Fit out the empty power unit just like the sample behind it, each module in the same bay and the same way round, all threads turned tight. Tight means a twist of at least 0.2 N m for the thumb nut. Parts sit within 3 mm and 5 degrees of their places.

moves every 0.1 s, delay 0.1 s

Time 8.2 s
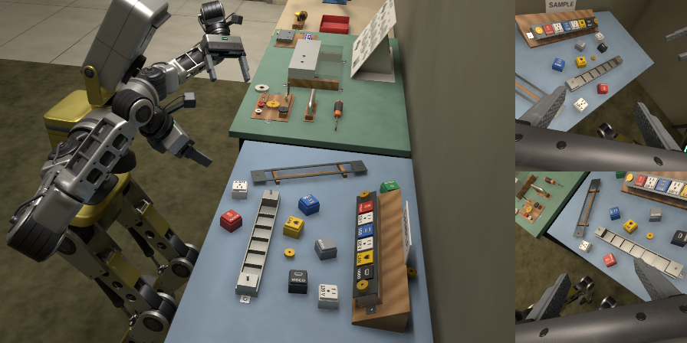C536 R471655484544575549560516421090e405656415 L487650565529562427417479449096e462664658

R515558523491495504493 L543550509508489498495
R516558522491495504500 L544549510508489498500
R516557522491494504494 L544549510508489499496
R516557522491494504500 L543549510507489499500
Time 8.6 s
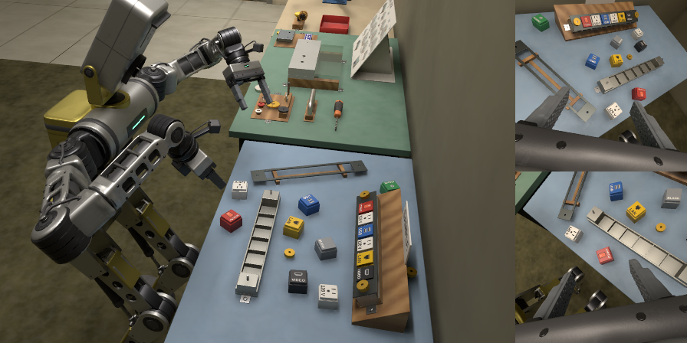C536 R477681494536584541565509424077e416658417 L505672569542569441426488434087e458669660

R516557522491495504494e539511516 L543548509507488499496
R514552520492496503500e535508518 L540544509507489500500
R513545517493497502500 L534539508506491500500e511511491
R510532512495497501500 L525528506504493500500e508506493
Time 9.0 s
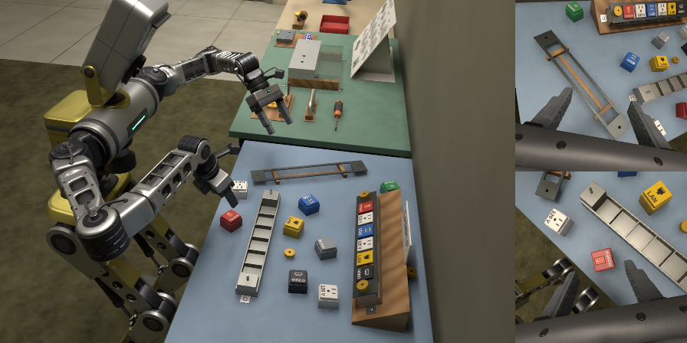C536 R484706504528591532571503429065e432663424 L524693574550575457438496422079e462675657

R506520508497498501500 L516517503502495500500
R502509503 L507508501501498500500
hold
R500500500 L500499500
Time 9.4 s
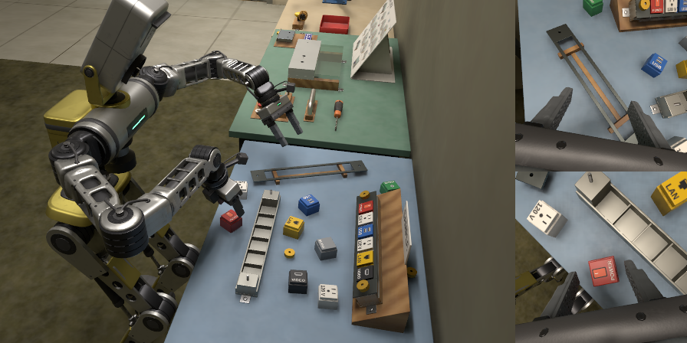C536 R487716507525593527573500431065e439665429 L531702576553577463443500418079e465677655

hold
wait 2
R500504500
R500509500
R500516500
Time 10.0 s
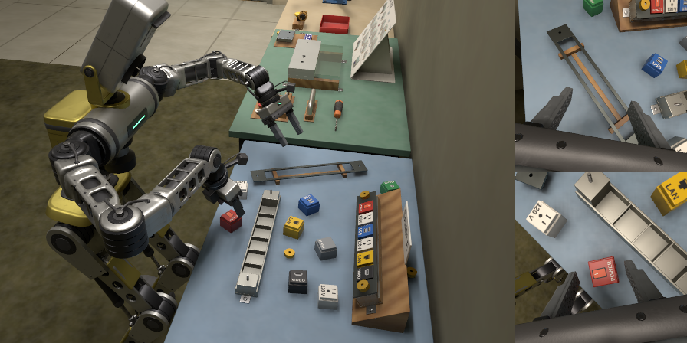C536 R487716508526593528573500431065e439666428 L531702576553576463443500418079e465677655

R500521500
R500519500
R500512500
R500506500
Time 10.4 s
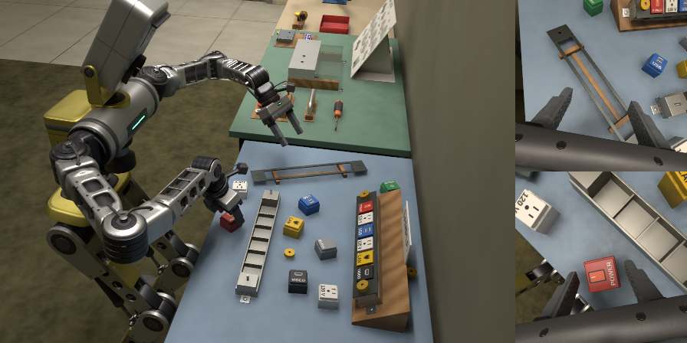C536 R487724507525593528573500431065e439670429 L531702576553577463443500418079e465677655

hold
hold
R500499500499500500465
hold
